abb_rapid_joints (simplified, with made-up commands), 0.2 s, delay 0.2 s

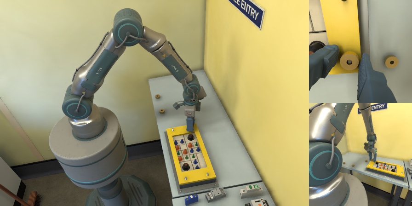R joints 21 37 112 0 31 18, 500 -181 60, 0 0 -100, 64 77 0, 38. Torso joints 234. Base. Camera 40 -889 973, 27 69 -67, 89 -45 -11
MoveAbsJ [21.1,36.8,112.4,0.4,30.6,18.1], v10, fine, tool0;
g_MoveTo 38.2;
Set_torso [234.3];
Set_base [0.0,0.0,0.0];

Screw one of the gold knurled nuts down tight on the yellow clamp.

MoveAbsJ [21.4,36.1,114.0,0.2,29.8,-13.0], v40, fine, tool0;
g_MoveTo 0.2;
Set_base [0.2,0.0,0.0];
